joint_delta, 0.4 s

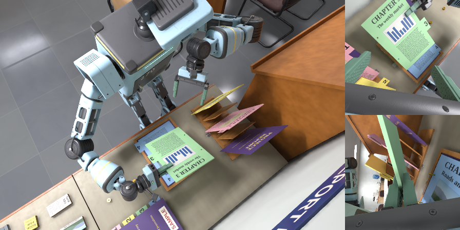R joints 43 54 -23 89 -45 67 -21, 495 -268 181, 19 97 -16, 43 -23 -87, 5. L joints 121 23 -72 123 -94 77 36, 376 -43 379, 30 -51 -81, -91 -41 -8, 110. Torso joints 459. Base. Camera 672 -401 1195, -32 28 -90, 69 72 -2

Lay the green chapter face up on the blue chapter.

R438551478506529495596495 B500500500
